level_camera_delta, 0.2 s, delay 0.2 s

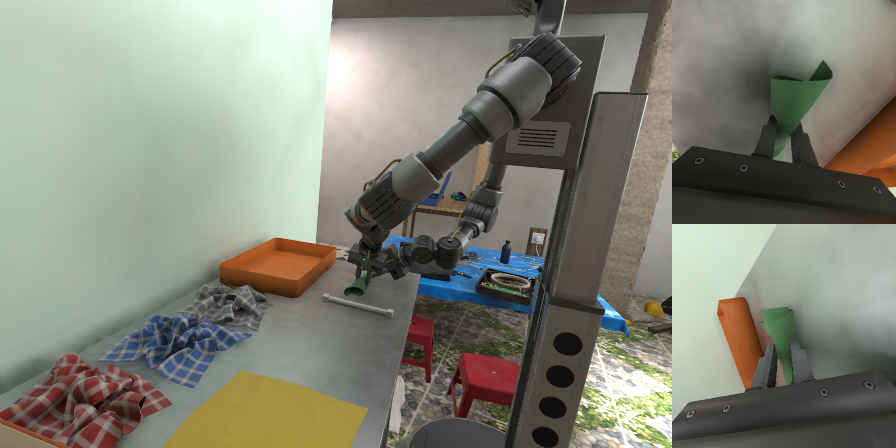R 161 427 1210, -71 57 41, 54 82 -19, 20. L 119 423 1095, -5 93 36, -92 -18 34, 20. Base. Camera 452, 2 21 98, 100 -8 0

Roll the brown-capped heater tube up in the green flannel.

R500500500499501500497 L500500500500500499515 B500500500
